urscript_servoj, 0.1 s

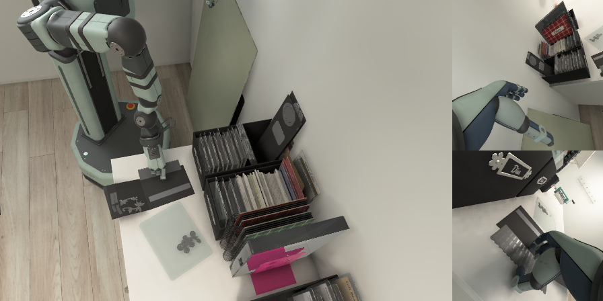R joints 116 -4 6 115 35 23 54, 470 -267 -2, 2 -2 -100, 74 -67 3, 23, tips 13 14 90, 14 63 91, 5 37 54, -8 34 49. L joints 170 22 68 115 69 -34 1, 378 79 424, 0 0 -100, -100 0 0, 81, tips 13 10 103, 18 -89 104, 3 -89 105, -11 -90 102. Torso joints 717. Camera 797 -655 1031, -15 48 -86, 87 48 12
servoj([2.0311, -0.0629, 0.1123, 2.0049, 0.6069, 0.4055, 0.9446]) # right
rq_move(181) # right
set_thumb([0.013, 0.014, 0.090]) # right
set_index([0.014, 0.063, 0.091]) # right
set_middle([0.005, 0.037, 0.054]) # right
set_ring([-0.008, 0.034, 0.049]) # right
servoj([2.9661, 0.3911, 1.1902, 2.0090, 1.2064, -0.5872, 0.0240]) # left
rq_move(0) # left
set_thumb([0.013, 0.010, 0.103]) # left
set_index([0.018, -0.089, 0.104]) # left
set_middle([0.003, -0.089, 0.105]) # left
set_ring([-0.011, -0.090, 0.102]) # left
set_torso([0.717])

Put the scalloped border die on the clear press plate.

servoj([2.0266, -0.0627, 0.1115, 2.0025, 0.6051, 0.4055, 0.9433]) # right
rq_move(228) # right
set_thumb([0.013, 0.017, 0.090]) # right
set_index([0.014, 0.059, 0.090]) # right
set_ring([-0.008, 0.035, 0.048]) # right
servoj([2.9650, 0.3890, 1.1894, 2.0061, 1.2062, -0.5873, 0.0227]) # left
